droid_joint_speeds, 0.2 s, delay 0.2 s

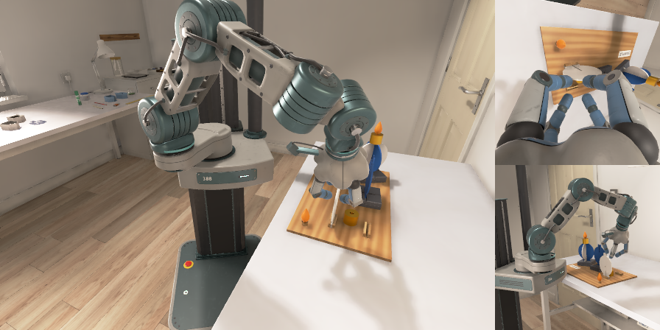R joints 34 -75 36 87 -54 53 -17, 362 297 162, -43 28 -86, -14 92 37, 32, tips 0 -26 157, 26 0 157, 0 26 157, -26 0 157. Torso joints 575. Base. Camera 846 27 503, -88 10 -47, 12 99 -1

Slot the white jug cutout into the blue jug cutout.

[0.00, -0.04, 0.03, 0.02, 0.05, -0.03, -0.02, 0.80, 0.000, 0.000, 0.000, 0.000, 0.000, 0.000, 0.000, 0.000, 0.000, 0.000, 0.000, 0.000, 0.000, 0.000, 0.000, 0.00]
